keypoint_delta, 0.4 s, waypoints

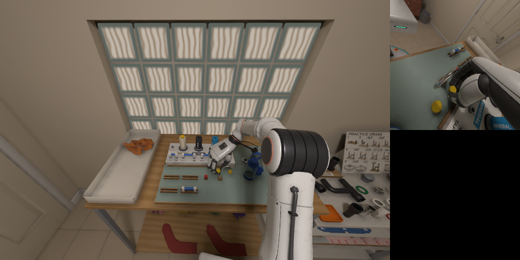R 138 654 516, -1 100 0, -95 -1 -32, 19, tips 22 46 177, 33 86 178, 9 87 178, -14 57 87, -30 56 78. Base. Camera 697, 0 58 81, 100 0 0

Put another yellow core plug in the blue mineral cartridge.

R499471510487499495515500504t500510497i499496499m500495498r500502494l500501496 B501501500
